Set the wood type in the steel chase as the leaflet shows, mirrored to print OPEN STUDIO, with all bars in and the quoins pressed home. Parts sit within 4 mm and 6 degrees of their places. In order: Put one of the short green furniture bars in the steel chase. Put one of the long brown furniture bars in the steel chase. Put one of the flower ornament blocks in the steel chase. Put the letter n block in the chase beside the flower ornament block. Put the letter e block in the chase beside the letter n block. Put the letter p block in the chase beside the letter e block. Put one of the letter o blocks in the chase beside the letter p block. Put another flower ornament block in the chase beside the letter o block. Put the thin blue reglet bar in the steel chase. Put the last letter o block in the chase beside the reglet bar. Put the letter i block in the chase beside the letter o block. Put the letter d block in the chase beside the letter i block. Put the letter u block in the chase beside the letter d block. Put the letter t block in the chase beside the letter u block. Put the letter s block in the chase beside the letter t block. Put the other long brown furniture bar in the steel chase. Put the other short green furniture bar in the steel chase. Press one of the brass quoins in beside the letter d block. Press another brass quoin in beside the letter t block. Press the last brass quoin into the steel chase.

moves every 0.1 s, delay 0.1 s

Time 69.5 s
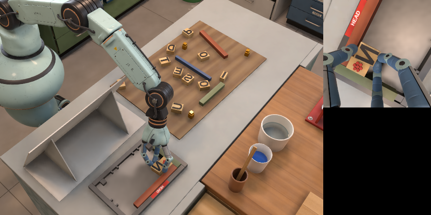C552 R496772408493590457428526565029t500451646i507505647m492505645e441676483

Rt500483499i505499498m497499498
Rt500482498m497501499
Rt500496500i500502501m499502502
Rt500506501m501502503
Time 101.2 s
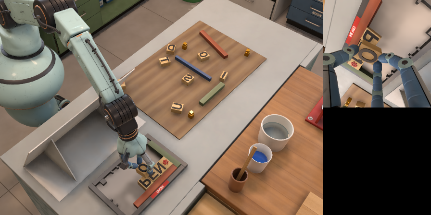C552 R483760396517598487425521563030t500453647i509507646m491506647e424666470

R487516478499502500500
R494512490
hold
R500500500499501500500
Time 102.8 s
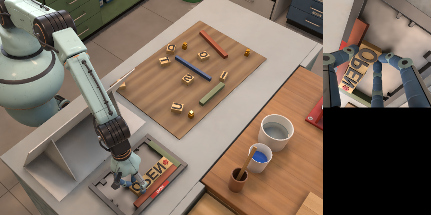C552 R479772388517598486428522566030t500453647i509506646m491506647e423676462

Rt500483499i500497501m501497499
Rt500473497i500496501m501496498
Rt500470495i499495501m501496498
Rt500489498i499499500m500500499
Rt500508502i500502500m500502501
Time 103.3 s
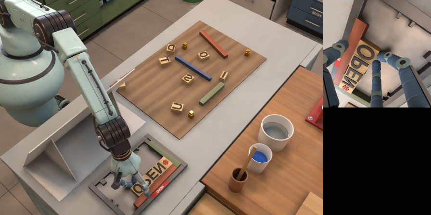C552 R479772388517598486428522566043t500429644i509503647m492503646e423676462

Rt500516503i500503499
Rt500513502
hold
hold
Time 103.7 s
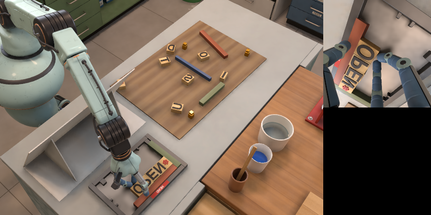C552 R479772388517598486428522566037t500439646i508505647m492505647e423676462

R499500501
R498499502
R498493502
R500486503500499500500
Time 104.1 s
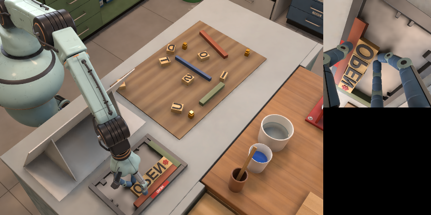C552 R479772389517598486428522566036t500442646i508505646m492505647e423675463

R504474509500494501500
R508466518501488502500
R513471530502476504500
R517485539502465507500
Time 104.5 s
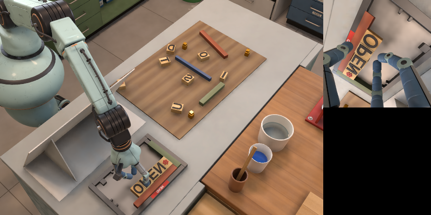C552 R480761393517598487422521559036t500442646i508505646m492505647e423668466

R518494538501460508500
R517497536501459507500
R515498533501460506500
R514499532501459506500
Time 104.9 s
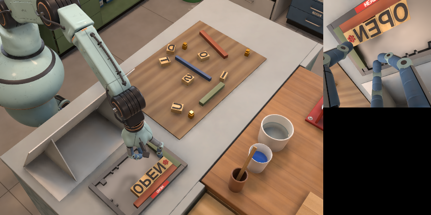C552 R487757410511599496401511507036t500442646i508505646m492505647e427665473

R513499530500459506500
R513500528500460505500
R512500528500460504500
R511500527499460503500
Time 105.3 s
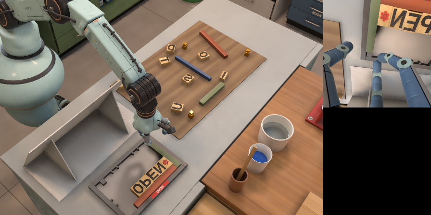C552 R493756423503600500415503447036t500442646i508505646m492505647e432664479

R510500527500460502500
R510500527500459501500
R509500526500459500500
R508499525501460500500
